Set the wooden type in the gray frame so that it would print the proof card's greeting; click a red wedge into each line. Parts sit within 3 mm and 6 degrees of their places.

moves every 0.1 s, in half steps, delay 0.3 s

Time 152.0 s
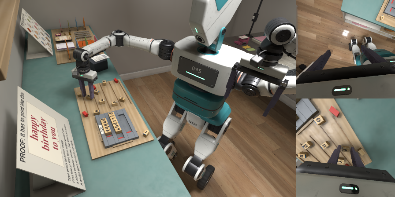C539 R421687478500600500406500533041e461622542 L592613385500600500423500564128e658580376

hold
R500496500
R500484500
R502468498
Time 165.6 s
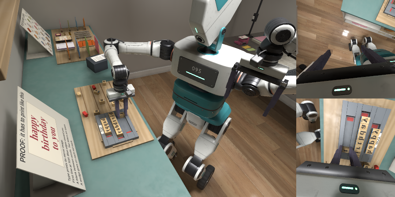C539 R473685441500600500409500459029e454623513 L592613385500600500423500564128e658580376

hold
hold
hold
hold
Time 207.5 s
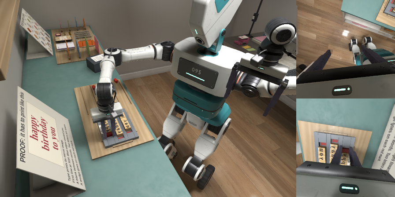C539 R462686406500600500408500460029e460622481 L592613385500600500423500564128e657581377

R500514500
R500504500
R500498500
R500494500
R500492500
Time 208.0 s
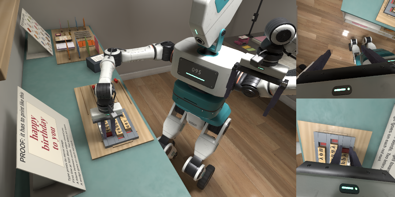C539 R462686406500600500408500460029e460622481 L592613385500600500423500564128e657581377

hold
hold
R500496500500500500510
R500498500500500500509
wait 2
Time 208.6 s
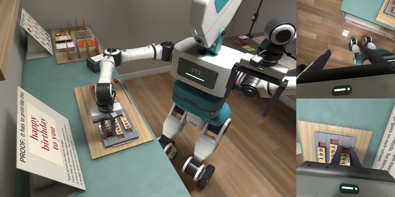C539 R462686406500600500408500460029e460622481 L591613385500600500423500564128e657581377

hold
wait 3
R500492500
R500480502
R495468512500504500500
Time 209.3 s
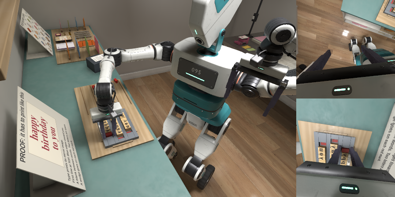C539 R462685406500600500408500460038e460622481 L592613385500600500423500564128e657581377

R489466525500510500500
R477472555500524500500
R464482586500536500503
R454492606500544500500
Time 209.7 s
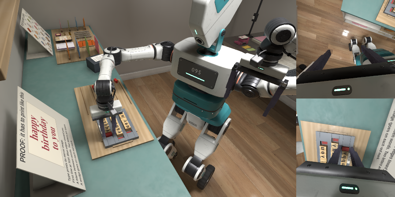C539 R462681407500600500408500461038e459620482 L592613385500600500423500564128e657581377

R450498614502548500500
R450500618502550498500
R450500620502550498500
R450502618502548500500
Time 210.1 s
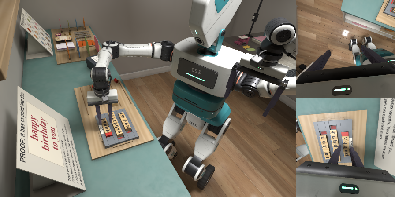C539 R455677424500600499401499485038e455619499 L592613385500600500423500564128e657581377

R450502616502548500500e517502603
R448500617500548500500e525498599
R448500617500550500500
R450500618502550498500
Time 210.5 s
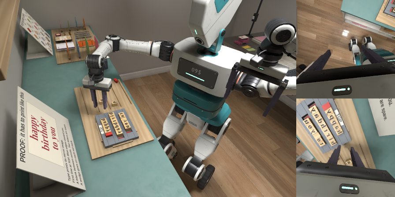C539 R444677450500600500403500523041e455621524 L592613385500600500423500564128e657581377

R450500616502548498500
R450502616502548500500
R452506610502546502500
R461512588502536500500
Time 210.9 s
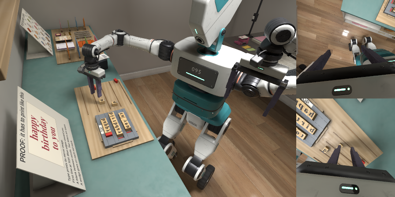C539 R433677476500600499418501557041e462621545 L592613385500600500423500564128e658581377

R473518563502526500500
R486520533502514500500
R495518512
R498514502500500502500
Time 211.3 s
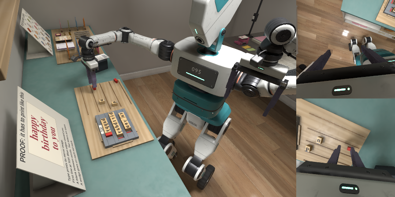C539 R423678499500600500441501581041e470622557 L592613385500600500423500564128e658581377

R500512500
R500508498500500500500
hold
hold
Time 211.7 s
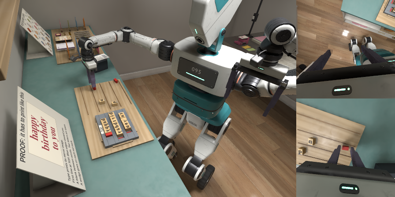C539 R422682503500600500446500584041e471622559 L592613385500600500423500564128e658581377

hold
R500516500
R500530498500500500460
R500524500
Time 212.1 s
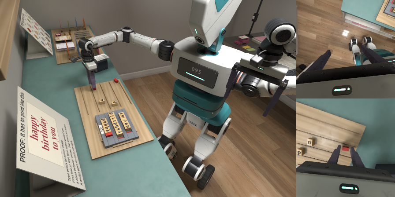C539 R421683503500600500446500584041e471622559 L592613385500600500423500564128e658581377

R500508500
hold
hold
hold
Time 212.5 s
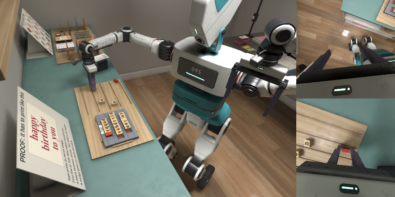C539 R421688503500600500446500584041e471622559 L592613385500600500423500564128e658581377

R500498500
R500484500
R500468498
R505452490500496500500
R513444477500490500500
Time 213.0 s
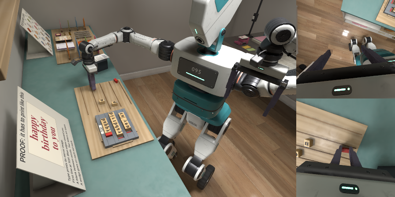C539 R422687503500600500446500584029e471622559 L592613385500600500423500564128e658581377

R529454449500480500500
R544472422500468500500
R553488405502460500500
R559496399500458498500
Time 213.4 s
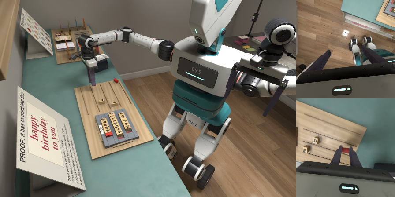C539 R423677499500600499442500581029e470622558 L592613385500600500423500564128e658581377

R561500395500458498500e467490438 Le500500500
R561502395500456500500
R559500395498456500500
R559500395498456498500
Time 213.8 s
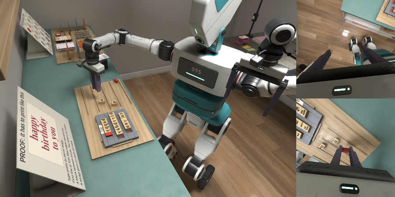C539 R435674478500600500420500560029e464622548 L592613385500600500423500564128e658581377

R559500395498456498500
R561500395498458500500
R559500395498458500500e491488401
R559500395500456500500
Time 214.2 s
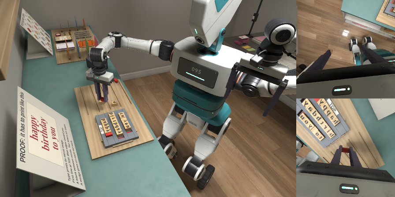C539 R448674455500600500405500530029e457620531 L592613385500600500423500564128e658581377

R559498395500456500500
R559500395498458500500
R559502397498458500500
R557502401498460500500
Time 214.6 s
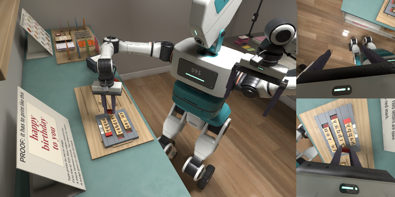C539 R461674432500600501400500498029e454618508 L592613385500600500423500564128e657581377

R544508420498468500500
R531512446498476500500
R516514471
R505512488498496500500
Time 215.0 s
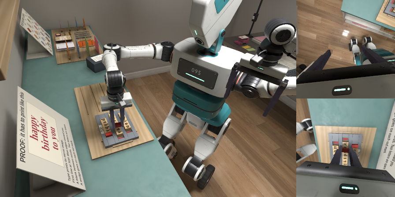C539 R474675409500600501406501467029e459617484 L592613385500600500423500564128e657581377

R500510498
R498510502
R498508502
R500504500
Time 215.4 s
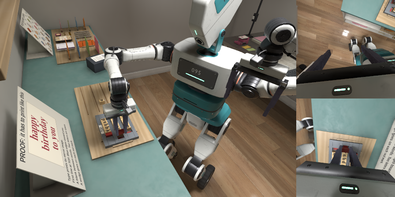C539 R477677404500600500409500459029e462618477 L592613385500600500423500564128e657581377

hold
hold
R500510500 Le504494506
R500518500
R500522502
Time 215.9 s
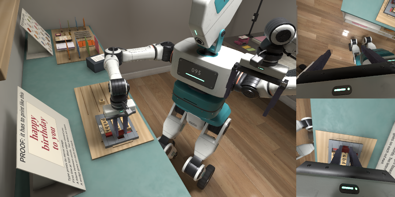C539 R477679404500600500409500459029e462619477 L592613385500600500423500564128e657581377

R498520500
R500520500
R500520500
R500520500
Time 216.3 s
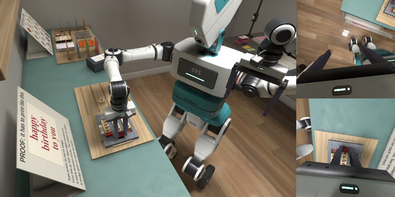C539 R477682404500600500409500459029e461620477 L592613385500600500423500564128e658581378

R500518500
R500522500
R500526500
hold
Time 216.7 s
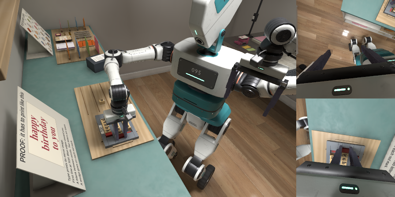C539 R476686404500600500409500460029e461622477 L592613385500600500423500564128e658580378

R500522500
R500514500
R500502500
R500496500
R500492500
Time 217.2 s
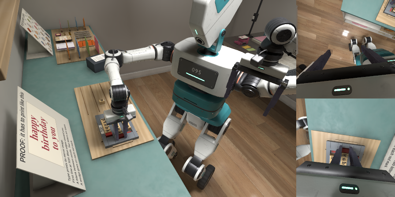C539 R476686404500600500409500460029e461622477 L592613385500600500423500564128e658581378

hold
hold
R500496500500500500510
R500498500500500500509
hold
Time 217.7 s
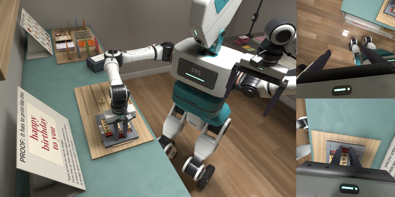C539 R476686404500600500409500460029e461622477 L591613385500600500423500564128e658581378

hold
hold
hold
hold
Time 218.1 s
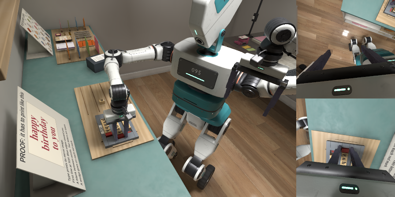C539 R476685404500600500409500460038e461622477 L592613385500600500423500564128e658580378

hold
R500492500
R500480502
R499468510500504500500
R495464526500508500500
R489472556500518500500
R482482585500528500503
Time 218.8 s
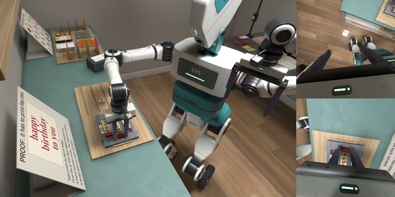C539 R476683404500600500409500460038e461621477 L592613385500600500423500564128e658581378

R477492605500534500500
R476498613500538498500
R478502615502538498500
R478502617502538498500
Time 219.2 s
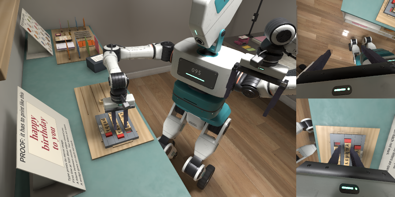C539 R474677415499600500404499472038e457619488 L592613385500600500423500564128e658581378

R476500617502538498500
R476500617502538498500
R476502617502538500500
R476502617502538500500
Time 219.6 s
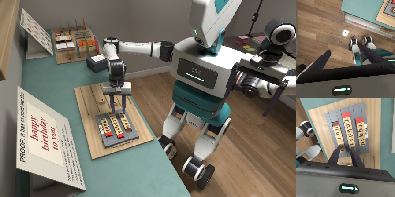C539 R469677440500600499400500500041e454620514 L592613385500600500423500564128e658581378

R476500617502538498500
R476500617502538498500
R478502617502538500500
R478500617502538500500
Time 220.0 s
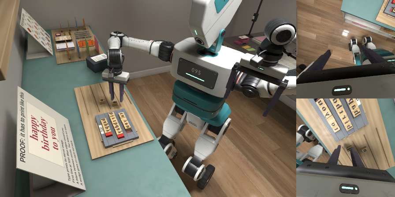C539 R465677463499600499403500525041e460622541 L592613385500600500423500564128e658581378

R476500615502538498500e580514582 Le498500500
R476502615502538498500e580518570
R476502613502538500500e583514562
R478504607502536500500e579500552
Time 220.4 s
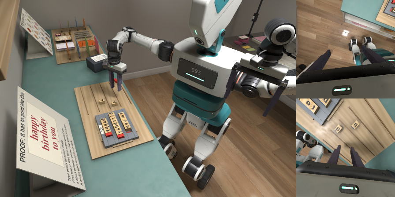C539 R460677492500600499416500555041e476623564 L592613385500600500423500564128e658581378

R482512585502528500500e564488537
R487520561502520500500
R492520534
R497518512
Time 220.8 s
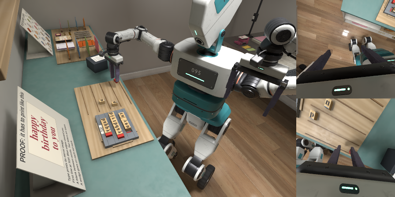C539 R455677516500600499435501576041e494626579 L592613385500600500423500564128e658581378

R498514502502500502500
R500512500
R500508500
hold
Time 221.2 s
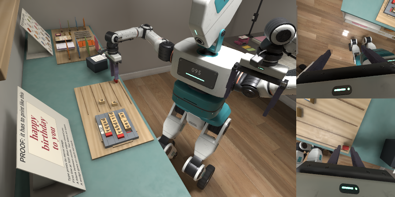C539 R453682525500600499443501582041e501624582 L592613385500600500423500564128e658581378

R500500498
hold
hold
hold
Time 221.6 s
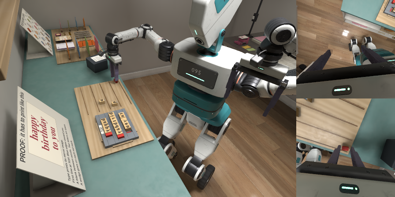C539 R453683525500600500443500582041e501624582 L592613385500600500423500564128e658581378

R500516500
R500530498500500500460
R500524500
hold
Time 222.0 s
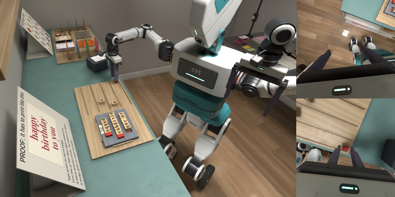C539 R453684525500600500443500582041e501624582 L592613385500600500423500564128e658581378

hold
hold
hold
R500498500
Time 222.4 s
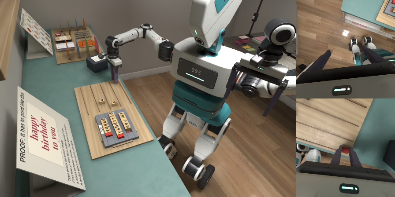C539 R453688525500600500443500582029e502624582 L592613385500600500423500564128e658581378

R500484500
R500468498
R503452488500496498500e482506493
R507444474500490498500
R517456443500480500500
R527472413500470500500
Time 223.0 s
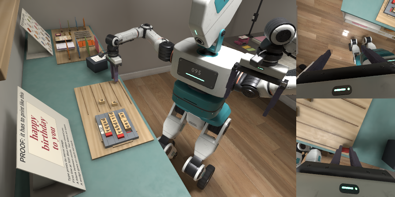C539 R453684524499600500443500582029e501624582 L592613385500600500423500564128e658581378

R534488394500462500500
R536496386500458500500
R536500382500458498500
R536500382498458498500
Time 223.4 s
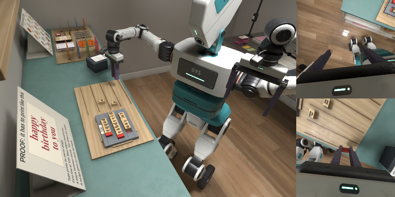C539 R456675515499600500434500575029e492624577 L592613385500600500423500564128e658581378

R536502382498458500500
R536500382498458500500
R536500382498458500500e438494379 Le500500500
R536500382498458500500
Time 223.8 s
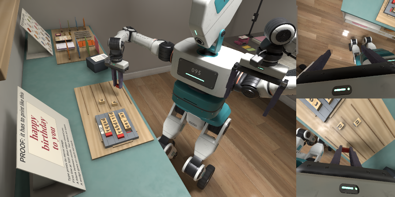C539 R464674487500600501412500547029e471623559 L592613385500600500423500564128e658581378

R534498382498458500500
R536500380498458500500
R536500380498458500500
R536500382498458500500
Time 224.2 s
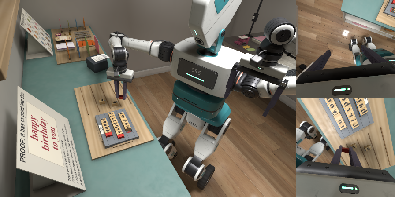C539 R472674461500600501401499517029e457622532 L592613385500600500423500564128e658581378

R534502384498458500500e512492386
R532504389498460500500
R525508409496468500500
R517514437496478500500
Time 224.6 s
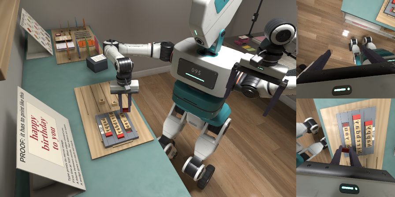C539 R480674435500600501401500485029e454622503 L592613385500600500423500564128e658581378

R508512466498488500500
R501510488
R498512498
R500512500
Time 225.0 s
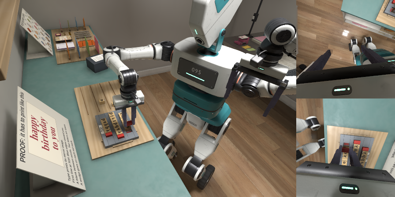C539 R485676415500600501408501461029e459621484 L592613385500600500423500564128e658580378

R500508500
hold
hold
hold
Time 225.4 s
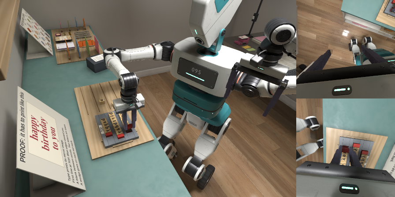C539 R486678413500600500408500460029e459622483 L592613385500600500423500564128e658580378

R498510502
R498518502
R500522502
R500520500
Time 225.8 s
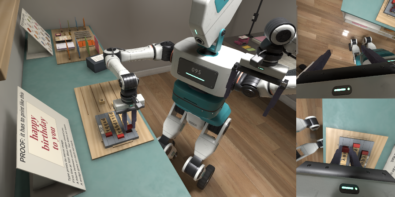C539 R486679413500600500408500460029e459623483 L592613385500600500423500564128e658580378

R500520500
R500518500
R500518500
R500518500
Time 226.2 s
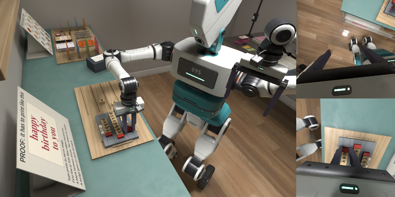C539 R485684414500600500408500460029e459625483 L592613385500600500423500564128e658580378

R500520500
R500526500
hold
R500522500
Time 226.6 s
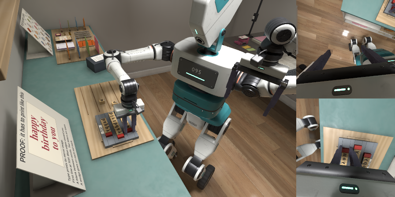C539 R486686414500600500408500460029e459626483 L592613385500600500423500564128e658580378

R500512500
R500502502
R500496500500498500500
R500492500
hold
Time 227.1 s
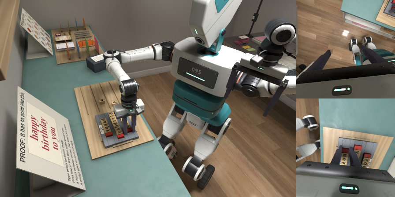C539 R485686413500600500408500460029e459626483 L592613385500600500423500564128e658580378

hold
hold
R500488500
R500476500
